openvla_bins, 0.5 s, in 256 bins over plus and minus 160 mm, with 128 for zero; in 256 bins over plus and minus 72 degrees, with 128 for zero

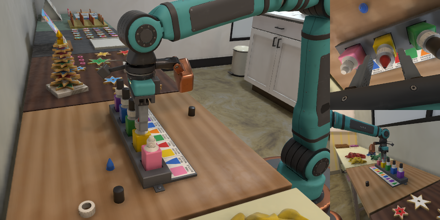R -60 28 718, -2 90 44, -25 -43 86, 47. Base. Camera 454, 2 -90 -44

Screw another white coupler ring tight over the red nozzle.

128 128 128 127 213 170 51 128 128 128
